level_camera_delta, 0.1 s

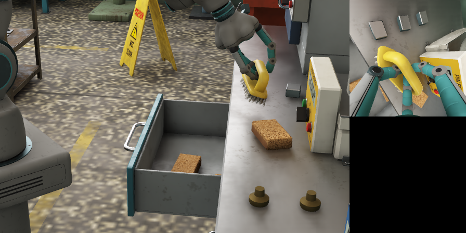R 235 513 1450, 56 83 3, 46 -28 -84, 14, tips 0 -16 177, 17 10 178, -14 7 177. Camera 1444, 1 41 91, 100 -1 0

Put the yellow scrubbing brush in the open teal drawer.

R460495512500492500486t500502500i492495496m503501499
